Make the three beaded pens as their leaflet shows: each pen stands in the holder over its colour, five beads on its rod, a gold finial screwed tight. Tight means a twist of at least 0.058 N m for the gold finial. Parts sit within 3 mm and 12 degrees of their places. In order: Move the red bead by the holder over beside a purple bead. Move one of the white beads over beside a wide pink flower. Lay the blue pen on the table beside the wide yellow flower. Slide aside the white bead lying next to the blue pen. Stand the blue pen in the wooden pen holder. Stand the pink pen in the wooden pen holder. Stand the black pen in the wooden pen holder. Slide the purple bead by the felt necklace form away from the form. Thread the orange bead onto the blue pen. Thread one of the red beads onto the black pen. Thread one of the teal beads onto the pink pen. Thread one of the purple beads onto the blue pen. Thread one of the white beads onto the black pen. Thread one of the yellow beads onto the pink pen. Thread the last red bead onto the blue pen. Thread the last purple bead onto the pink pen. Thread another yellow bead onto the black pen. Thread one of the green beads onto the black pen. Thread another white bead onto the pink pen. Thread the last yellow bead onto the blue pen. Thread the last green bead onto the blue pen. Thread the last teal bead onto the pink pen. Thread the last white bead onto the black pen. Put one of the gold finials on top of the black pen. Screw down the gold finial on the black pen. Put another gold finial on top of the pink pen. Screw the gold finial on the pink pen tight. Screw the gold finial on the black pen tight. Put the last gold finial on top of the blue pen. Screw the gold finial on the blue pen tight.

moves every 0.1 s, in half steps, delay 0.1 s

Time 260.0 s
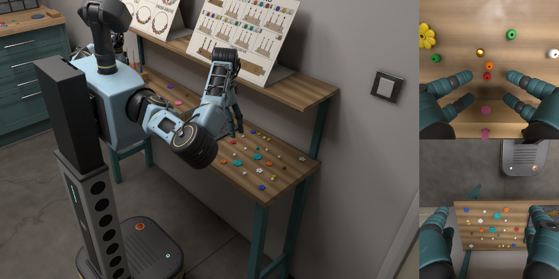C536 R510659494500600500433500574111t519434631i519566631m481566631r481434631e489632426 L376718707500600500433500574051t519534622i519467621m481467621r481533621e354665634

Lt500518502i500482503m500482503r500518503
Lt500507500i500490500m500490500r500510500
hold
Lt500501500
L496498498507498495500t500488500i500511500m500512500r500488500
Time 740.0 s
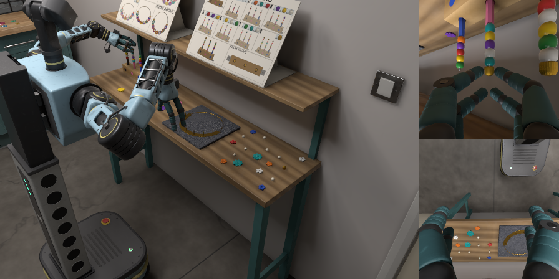C536 R463659503500600500433500574111t519434631i519566631m481566631r481434631e443632434 L394683721588547509489501599019t518518631i519482631m481488629r481512629e313653647

Li500497500m500492502
Lr500505501
hold
Lm500498500
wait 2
L496500498502468500500
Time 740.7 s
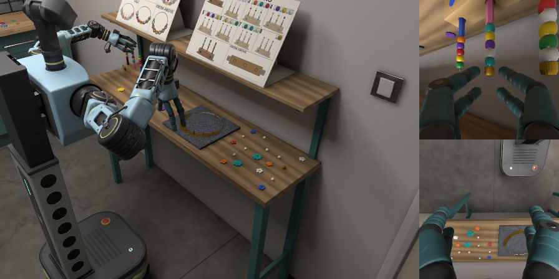C536 R463659503500600500433500574111t519434631i519566631m481566631r481434631e443632434 L394684721588547509489501599026t518521632i519479631m481480631r481520631e313653647

L494502495502436502500
L493500491502422500500
L495494487502428496500
L501492488502438496500
L507494489502444496500
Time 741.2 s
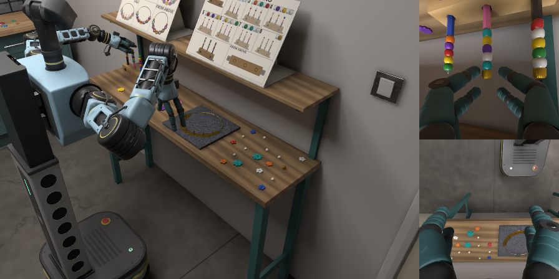C536 R463659503500600500433500574111t519434631i519566631m481566631r481434631e443632434 L392685722577549541454500589026t518521632i519479631m481479631r481520631e300650642

L507496491502440496500
L505494494502434496500
L502490498502428496500
L504490504504416498500
L503490506504406498500t500494499i500505500m500504500r500496500e589504537
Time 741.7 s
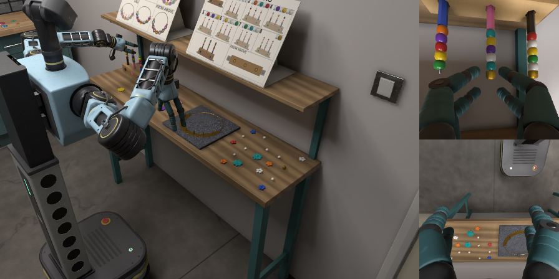C536 R463659503500600500433500574111t519434631i519566631m481566631r481434631e443632435 L393685721550548572418500557026t518521632i519479631m481479631r481520631e302650643

L504492504504424498500
Lt500494500i500505500m500504500r500495500
Lt500495500i500505500m500504500r500495500
L494498499500492500500t500495500i500505500m500504500r500495500
L496500500500496500500t500496500i500505500m500504500r500495500
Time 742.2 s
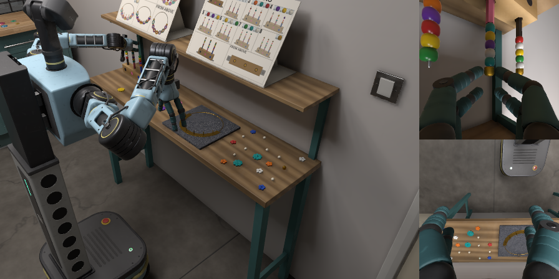C536 R464660503500600500433500574111t519434631i519566631m481566631r481434631e443632434 L394684722520547586403500523014t518514631i519485631m481483631r481516631e311650646

L498500500500502500500t501500500i500500499m500504500r500496500
L496500498500530500500i500500499m500504500
L494502495500564502500t500495498i500507498m500503499r500497499
L490500495500582500500t500492497i500512496m500507497r500493497
L490498497500584500500t500490496i500516494m500510495r500489495
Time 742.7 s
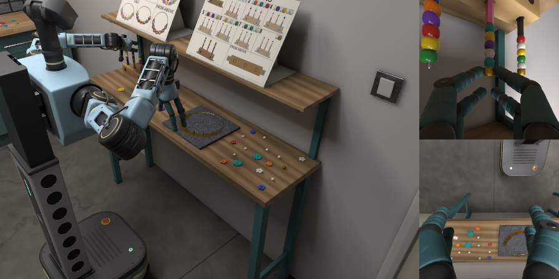C536 R464660503499600500433499574111t519434631i519566631m481566631r481434631e443632434 L394684722535547581408499540010t519512631i519486631m481489630r481510630e304649644

L492498497500578498500
L494496501500570498500
L494496503500562496500
L493492505502558496500
L493494505502558496500
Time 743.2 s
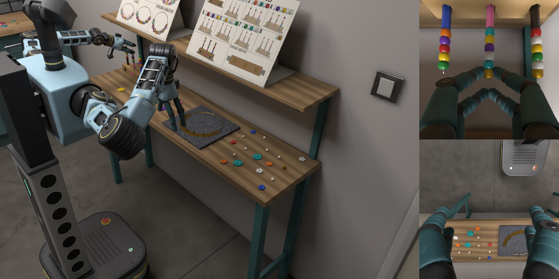C536 R463659503500600500433500574111t519434631i519566631m481566631r481434631e443632435 L393685721568549555437500578008t519511631i519487631m481493628r481505629e298649641

L497494506502572496500
L503492506500586496500t500493498i500513495m500505498r500495498
L506490501501574494500t500497499i500505498m500502499r500498499
L504492496503546492500t500501500i500499500m500499500r500501500
L503492494t500503500i500497500m500497500r500503500
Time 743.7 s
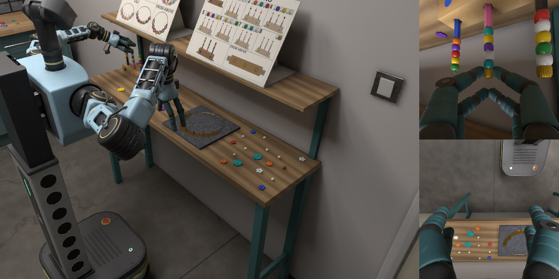C536 R463659503500600500433500574111t519434631i519566631m481566631r481434631e443632435 L394684722587548513485501599009t519511631i519486631m481493629r481506629e312652646

Lt500505500i500496500m500495500r500505500
Lt500509500i500492500m500491501r500511501
Lt500507500i500495500m500491502r500511502
Lt500504500m500492502r500509502
hold
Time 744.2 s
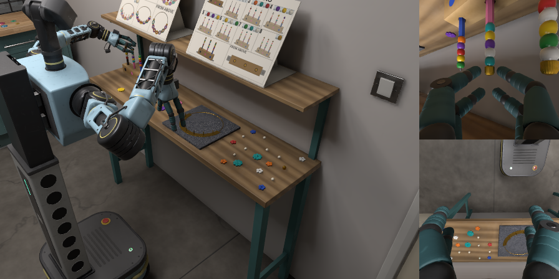C536 R463659503500600500433500574111t519434631i519566631m481566631r481434631e443632434 L394683721588546509490500599024t519520631i519480632m481485630r481515630e313652647

Lm500497501r500503501
Lr500502500
L498498498
Lm500499500
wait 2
L496500498498466502500
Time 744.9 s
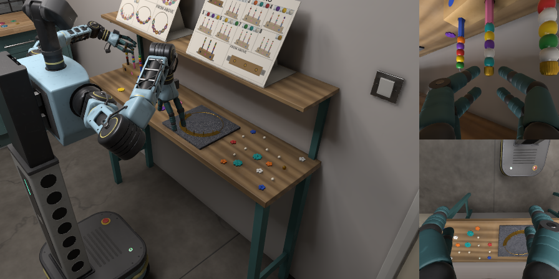C536 R463659503500600500433500574111t519434631i519566631m481566631r481434631e443632434 L394684721588546509490500599026t519521631i519479631m481480631r481520631e313653647

L494502495498434504500
L493498491498420502500
L495492487502426498500
L501492488502438496500
L507494489502442496500
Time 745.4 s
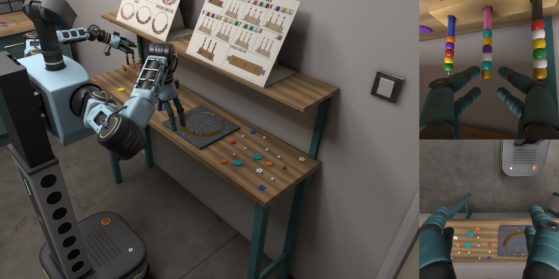C536 R463659503500600500433500574111t519434631i519566631m481566631r481434631e443632435 L392685722575549544449500586026t519521631i519479631m481479631r481521631e299649641

L507496491500440496500
L505494494502432496500
L502490500504424496500
L504490504504410496500
L503490506504408496500t500495500i500506499m500505500r500496500e589504537
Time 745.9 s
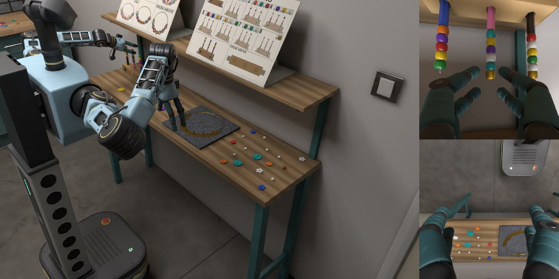C536 R463659503500600500433500574111t519434631i519566631m481566631r481434631e443632435 L393685721552549570420500560026t519521631i519479631m481479631r481521631e300649642

L504490504504430498500
Lt500495500i500506500m500505500r500496500
L496496500502482500500t500495500i500505500m500505500r500496500
Lt500495500i500504500m500505500r500496500
Lt500495500i500505500m500505500r500496500
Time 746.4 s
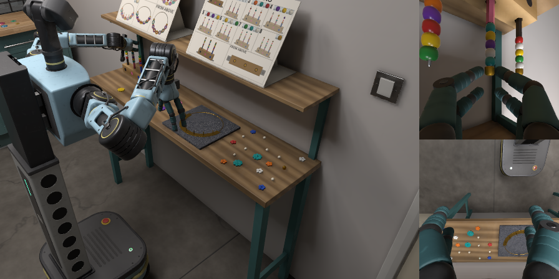C536 R464659503500600500433500574111t519434631i519566631m481566631r481434631e443632435 L393683722520547586402501522014t519515631i519485631m481485631r481516631e311649646

L498500500500506500500t500501500i500501500m500504500r500496500
L496500498500538502500t500498499i500503499m500501499r500499500
L494502495498568502500t500494498i500508497m500505498r500495498
L490500495498584500500t500491497i500512495m500510496r500491496
L490498497500584498500t500491496i500514494m500511495r500489495
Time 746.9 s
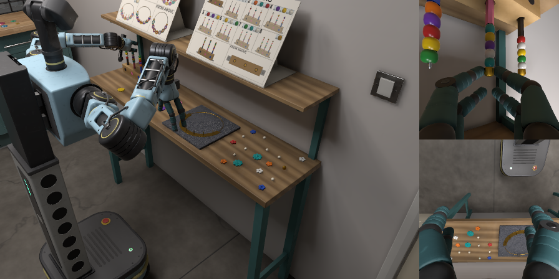C536 R464659503499600500433499574111t519434631i519566631m481566631r481434631e443632434 L393684722537548579409500542010t519512631i519486631m481491630r481511630e303649643

L492498499500578498500t500491496i500515493
L494496503502570496500t500492497i500515494
L495494506502564496500
L493492507502558496500
L495494506502564496500
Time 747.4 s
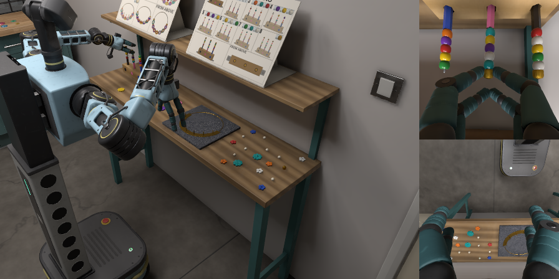C536 R463659503500600500433500574111t519434631i519566631m481566631r481434631e443632435 L393685721571549550442501582008t519511630i519487631m481495628r481507628e299649641

L501494506500576496500
L506492505503584494500t500494498i500510496m500504498r500495498
L506490501503564494500t500498500i500503499m500501500r500499500
L504492496503536494500t500501500i500499500m500499500r500501500
Lt500503500i500497500m500497500r500504500
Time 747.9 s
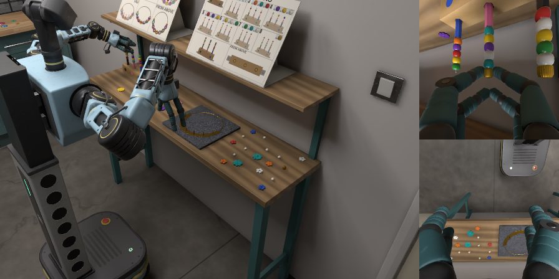C536 R463659503500600500433500574111t519434631i519566631m481566631r481434631e443632435 L394684722586548514484501599009t519511631i519487631m481494629r481507629e311652646

Lt500506499i500495499m500493500r500506500
Lt500509499i500492499m500489501r500509501
Lt500507500i500495500m500489502r500509502
Lm500492502r500507502
Lt500501501m500495501r500505501
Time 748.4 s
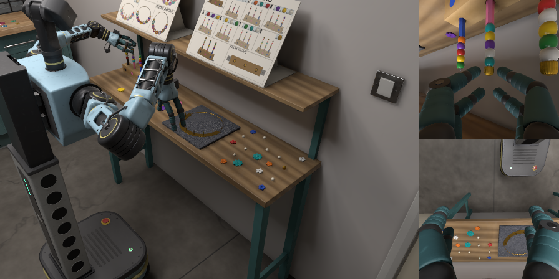C536 R463659503500600500433500574111t519434631i519566631m481566631r481434631e443632435 L394684721588547509489500599026t519521630i519479631m481483630r481517630e314652647

Lm500497501
hold
hold
L498498498500496500500
L496500498500468500500
L494500495500438502500
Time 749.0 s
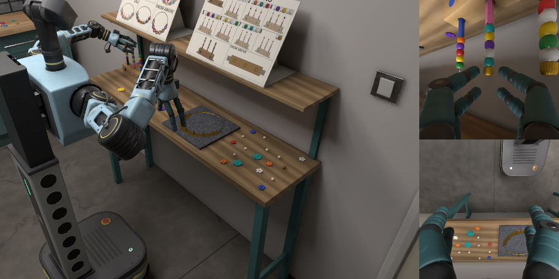C536 R463659503500600500433500574111t519434631i519566631m481566631r481434631e443632435 L394684721587547511488501599027t519521631i519479631m481480631r481521631e313652647

L493498491500424500500
L495494487502428498500
L501492488502438496500
L507494489502444496500
L507496491502442496500
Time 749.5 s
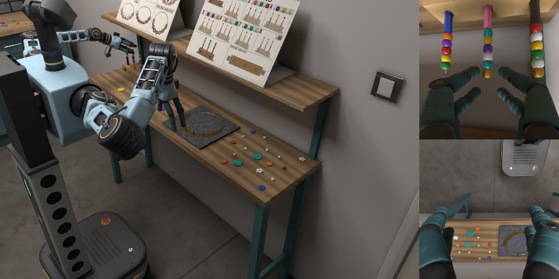C536 R463659503500600500433500574111t519434631i519566631m481566631r481434631e443632435 L393685721570549552440500580026t519521631i519479631m481479631r481521631e298648641

L505494494502436496500
L502490498502430496500
L504490504504416496500
L503492506504406498500t500496500i500504500m500504500r500497501
L503492506504422498500t500495500i500506500m500505500r500496501
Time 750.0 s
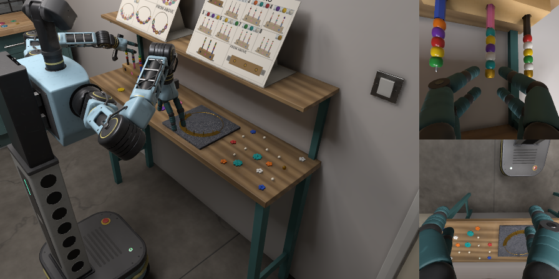C536 R463659503500600500433500574111t519434631i519566631m481566631r481434631e443632435 L393684721542548577412500548026t519521631i519479631m481479631r481521631e302649643

L500492502504450498500t500495500m500505500r500496500
Lt500495500i500506500m500505500r500494500
Lt500495500i500506500m500505500r500494500
Lt500495500i500506500m500505500r500495500
Lt500498499i500503499m500502499r500498499
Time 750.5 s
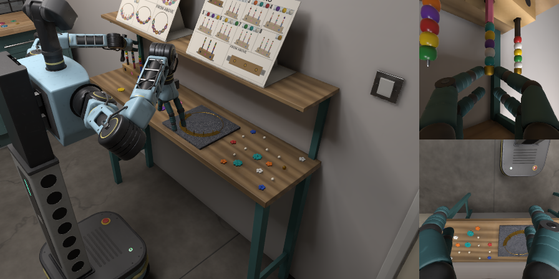C536 R463659503500600500433500574111t519434631i519566631m481566631r481434631e443632434 L393683722519546587402500521012t519514632i519486632m481487631r481513631e312650646

L500500498t500496497i500508496m500505497r500495497
Lt500493496i500512494m500509495r500490495
Lt500491497i500513494m500510496r500490496
L498498498500502500500t500492497
L496500498498528500500
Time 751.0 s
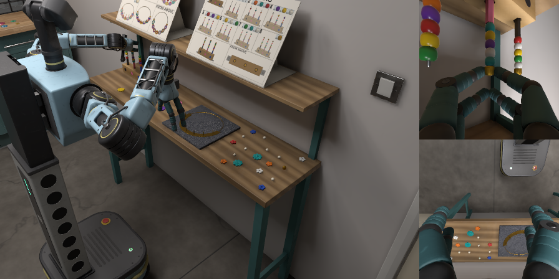C536 R463659503500600500433500574111t519434631i519566631m481566631r481434631e443632435 L393684722519546587402500521009t519512630i519488631m481494628r481506628e312650647

L494500497498562500500
L492500497498580500500
L490500497500584500500
L492500497500578498500
L492500501500572498500
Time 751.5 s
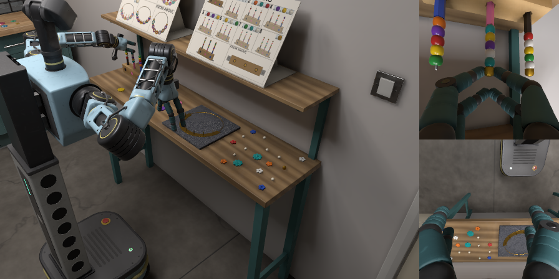C536 R463659503500600500433500574111t519434631i519566631m481566631r481434631e443632434 L393684721552549570420500559009t518512630i519488631m481494628r481507629e301649643

L493498505502564496500
L493494507502558496500
L493492505502556496500
L498494504502568498500
L502494504502584496500t500494498
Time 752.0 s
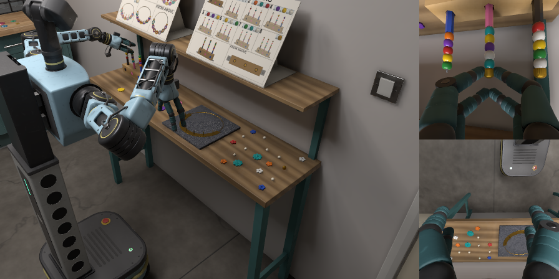C536 R463659503500600500433500574111t519434631i519566631m481566631r481434631e443632435 L393685721578549537457500590008t518512630i519488631m481494628r481507629e301650642

L504492502503576494500t500497499i500506498m500502499r500498499
L504492498501550492500t500501500i500499500m500499500r500501500
L502492496t500502500i500497500m500498500r500502500
Lt500504500i500496500m500496500r500504500
Lt500507500i500494500m500491501r500509501
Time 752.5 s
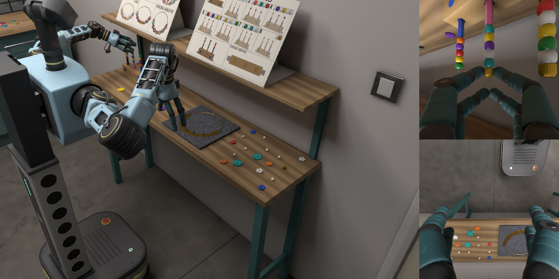C536 R463659503500600500433500574111t519434631i519566631m481566631r481434631e443632435 L394684721588547509489501599013t518514630i519485631m481492629r481508629e313653647

Lm500489502r500510502
Lt500504501i500496500m500491502r500509502
Lm500494501
Lm500496501r500504501
hold
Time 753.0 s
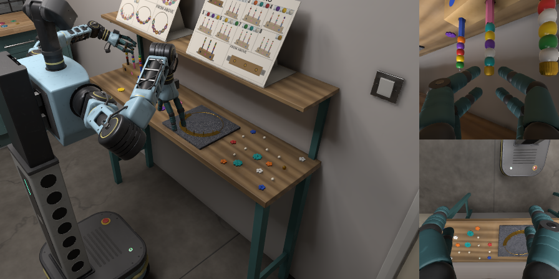C536 R463659503500600500433500574111t519434631i519566631m481566631r481434631e443632435 L394684721588547509489501599025t518521631i519480631m481481631r481519631e313653647

hold
hold
L496500498502468502500
L492504495502438502500
L491500491502424500500
L493496487502428498500
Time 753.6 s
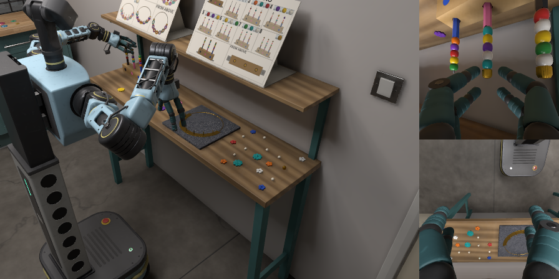C536 R463659503499600500433500574111t519434631i519566631m481566631r481434631e443632435 L393685722583549527470500595025t518520631i519479631m481479631r481521631e307652645

L499492488502438496500
L505494490500444496500
L507494493500442496500
L505494494502436498500
L502492498502428498500e527500515
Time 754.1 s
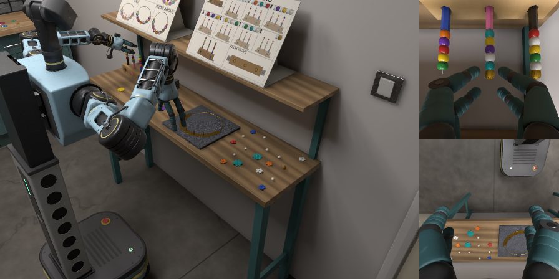C536 R463659503500600500433500574111t519434631i519566631m481566631r481434631e443632435 L393685721561549562428500570025t518520631i519479631m481479631r481521631e298649641

L504490502504416498500e555498528
L505490507504406496500t500496500i500504500m500504500r500496500
L504492504504422498500t500495500i500505500m500505500r500495500
L500492502504450498500t500495500i500505500m500505500r500495500
Lt500495500i500505500m500505500r500495500
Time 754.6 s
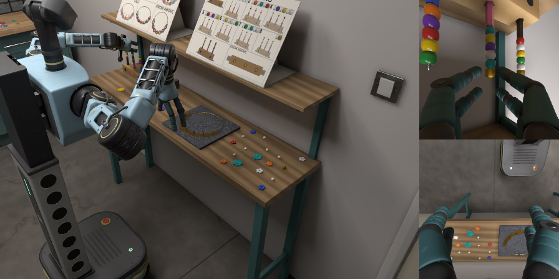C536 R464660503500600500433500574111t519434631i519566631m481566631r481434631e443632435 L393684722522547585403500525017t518516631i519483631m481483631r481517631e310649646

L494496499t500495500i500505500m500505500r500495500
Lt500495500i500505500m500505500r500495500
Lt500498499i500502499m500502499r500498499
Lt500496498i500507497m500505498r500494498
Lt500493496i500512494m500509495r500491495
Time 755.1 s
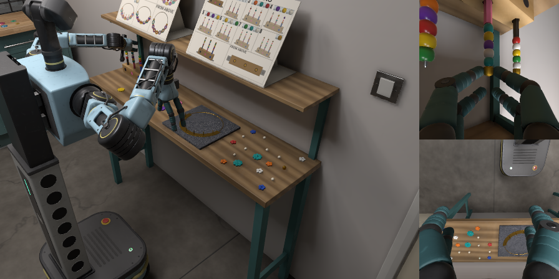C536 R463659503500600500433500574111t519434631i519566631m481566631r481434631e443632434 L393684722519547586402500521011t518513631i519485632m481488631r481512631e312649646

Lt500492496i500514494m500510495r500490495
L498498498500502500500t500491497m500508497r500492497
L496500498500528500500t500493498i500511496m500504499r500496499
L496500496500562500500t500496499i500507498m500500501r500500501
L492500495500580500500
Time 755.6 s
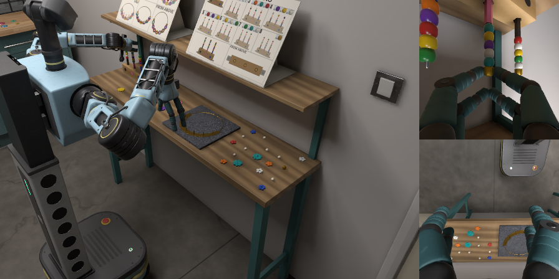C536 R464659503499600500433500574111t519434631i519566631m481566631r481434631e443632434 L393684722525547585404500528009t518512631i519487631m481493629r481506629e311649646

L492500495500584500500i500508497m500501499r500499499
L494500497500578498500t500495498i500511496m500504498r500496498
L496498502500572498500t500494497i500512495m500505497r500495497
L495494506502564496500t500493497i500513495m500506497r500494497
L493494505502558496500t500492497m500506497r500494497
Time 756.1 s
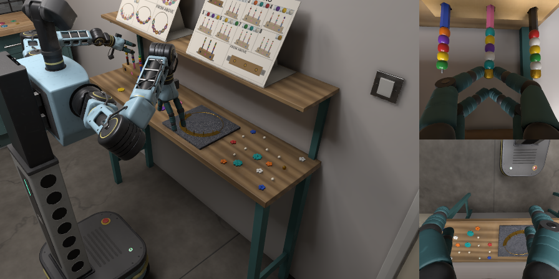C536 R463659503500600500433500574111t519434631i519566631m481566631r481434631e443632435 L393685721565549558433500575008t518512630i519487631m481493628r481506629e299648641

L495494506502558496500
L499496506500570498500
L504494504500584496500t500494498i500512495m500505498
L506492501503574494500t500497499i500506498m500502499r500498499
L504492496503548492500t500501500i500499500m500499500r500501500
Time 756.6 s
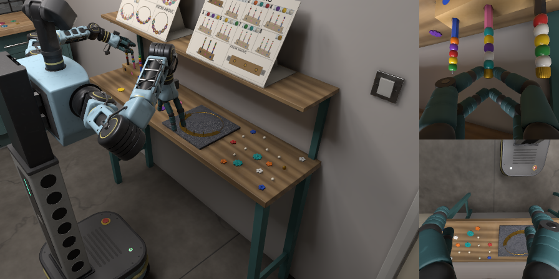C536 R463659503500600500433500574111t519434631i519566631m481566631r481434631e443632435 L393685722584549522475500597008t518511630i519487631m481494628r481506628e305650644

Lt500503500i500497500m500497500r500503500
Lt500504500i500496500m500496500r500504500
L498496496500502500500t500508500i500493500m500491501r500509501
Li500495500m500490502r500510502
Lm500491502r500509502
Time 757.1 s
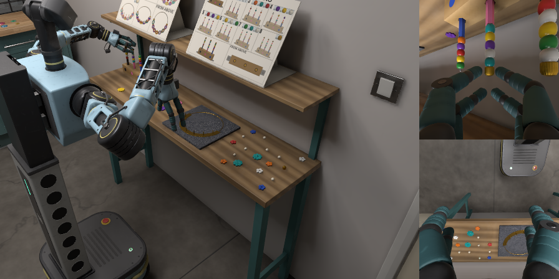C536 R463659503500600500433500574111t519434631i519566631m481566631r481434631e443632434 L394684721588547509490500599023t518519631i519480631m481486629r481514629e313652647

hold
Lr500504501
Lm500498501
hold
hold
L496500498500468502500
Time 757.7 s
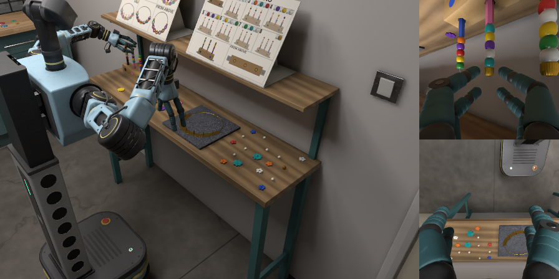C536 R463659503500600500433500574111t519434631i519566631m481566631r481434631e443632434 L394684721588547509489500599026t518521631i519479631m481480631r481520631e313652647

L494500495500436502500
L493498491500422500500
L495492487502428496500
L501492488502438496500
L505494490502444496500
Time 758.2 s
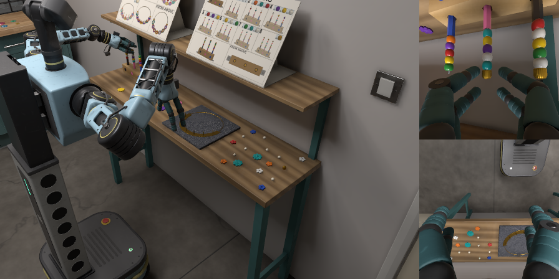C536 R463659503500600500433500574111t519434631i519566631m481566631r481434631e443632435 L393685722577549540454500589026t518521631i519479631m481479631r481521631e300649642

L507496493500442496500
L505494494502436496500
L502492498502430496500
L504490502504416498500
L503490506504406498500t500498501i500504500m500504500r500497500
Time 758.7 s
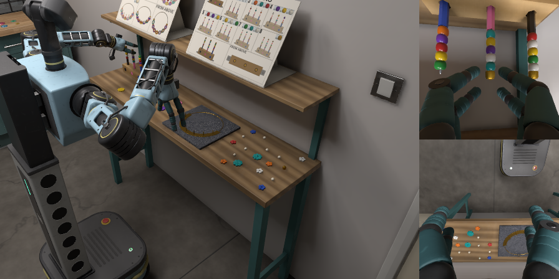C536 R463659503500600500433500574111t519434631i519566631m481566631r481434631e443632435 L393685721555549568422500562026t518521631i519479631m481479631r481521631e300648642

L504490504504420498500t500496501i500505500m500506500r500495500
Lt500496500i500505500
Lt500494500i500505500m500506500r500495500
Lt500494500i500505500m500506500r500495500
Li500505500r500495500
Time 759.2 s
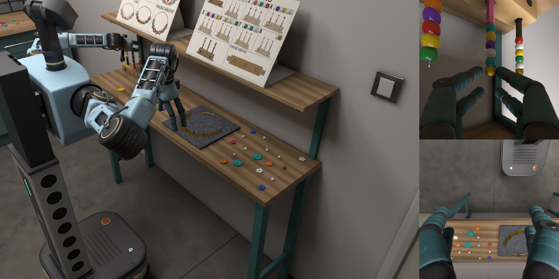C536 R464659503500600500433500574111t519434631i519566631m481566631r481434631e443632434 L393684722519547586402500522014t518515631i519485631m481486631r481515631e312650646

L498500500500498500500t500499500i500501500m500501500r500498500
Lt500497498i500506497m500505498r500496498
Lt500493497i500511495m500509496r500492496
Lt500491496i500514494m500512494r500489495
L498498498500502500500
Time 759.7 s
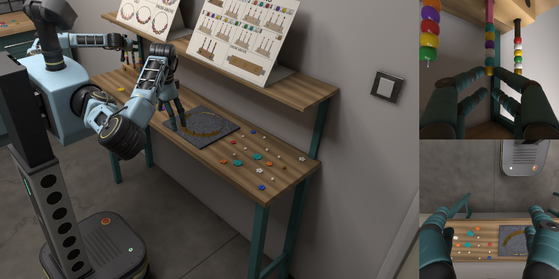C536 R463659503500600500433500574111t519434631i519566631m481566631r481434631e443632435 L393684722518547586402500521010t518513631i519487631m481492630r481509629e312650647

L496500498500528500500t500491497
L494500497500562500500
L492500495500582500500
L490500497500584500500
L492500497500580498500
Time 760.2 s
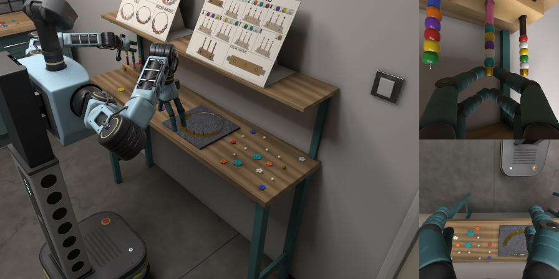C536 R463659503499600500433499574111t519434631i519566631m481566631r481434631e443632434 L393684722539548579410500545008t518511631i519487631m481495628r481507628e304649644

L494498501500572498500
L493496505502564496500
L495492508502558496500
L495494506502558496500
L499494506500572498500
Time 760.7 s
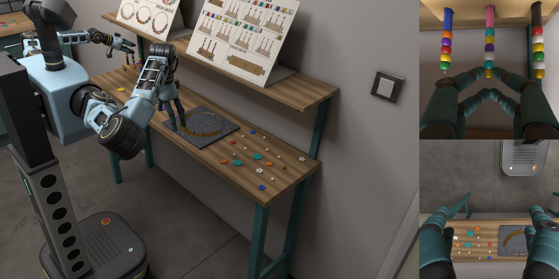C536 R463659503500600500433500574111t519434631i519566631m481566631r481434631e443632435 L393685721573549547446500584008t518511631i519487631m481495628r481507628e300649642

L504494504500586496500t501494498i500512496m500506498r500494498
L506490501503574494500t500498499i500505498m500502499r500498499
L506490497503546492500t500501500i500499500m500499500r500501500
Lt500503500i500497500m500497500r500503500
L498494496t500504500i500495500m500496500r500505500
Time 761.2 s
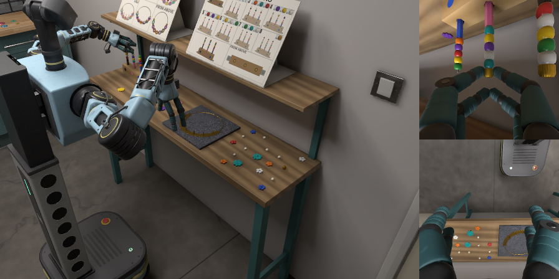C536 R464659503500600500433500574111t519434631i519566631m481566631r481434631e443632435 L394684722587547510488501599011t518513631i519486631m481494629r481508629e313652647

Lt500508500i500492500m500490501r500509501
Li500495500m500489502r500509502
Lm500490502r500508502
hold
hold
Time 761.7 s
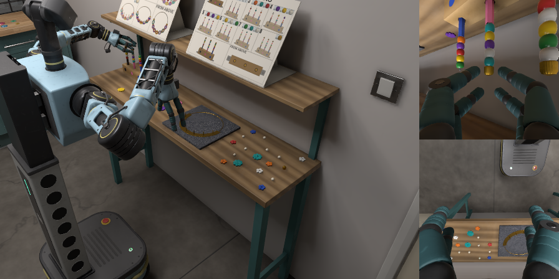C536 R463659503500600500433500574111t519434631i519566631m481566631r481434631e443632435 L394684721588547509489500599025t518520631i519479631m481483630r481517630e313652647

Lm500498500r500502500
hold
Lr500501500
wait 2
L496500496500468502500
L495502493500438502500
L493500489500424500500
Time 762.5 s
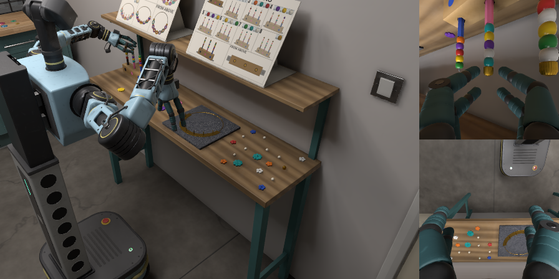C536 R463659503500600500433500574111t519434631i519566631m481566631r481434631e443632435 L394684722587548512486500599026t518521631i519479631m481479631r481521631e312652646

L495496487502428496500
L501494488502438496500
L507494491502444496500
L507494493500442496500
L505494494502436496500
